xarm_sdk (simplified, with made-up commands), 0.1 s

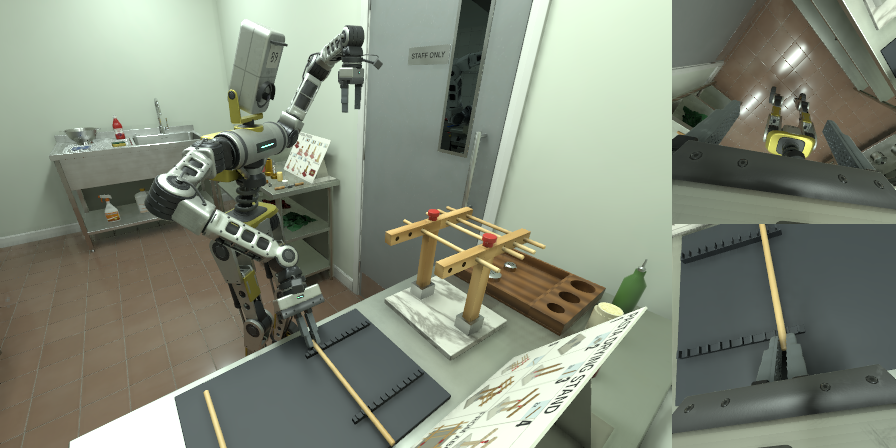R 516 -451 30, 54 -35 -76, -53 -84 0, 9. L 380 136 501, 0 0 -100, 0 -100 0, 110. Base. Camera 783 -926 602, -36 83 -44, 92 40 0
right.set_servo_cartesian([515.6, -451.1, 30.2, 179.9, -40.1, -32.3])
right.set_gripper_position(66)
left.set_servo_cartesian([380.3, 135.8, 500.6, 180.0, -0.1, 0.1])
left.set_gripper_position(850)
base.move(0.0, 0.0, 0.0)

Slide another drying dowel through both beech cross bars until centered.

right.set_servo_cartesian([515.1, -448.4, 55.3, 179.9, -39.6, -32.3])
right.set_gripper_position(0)
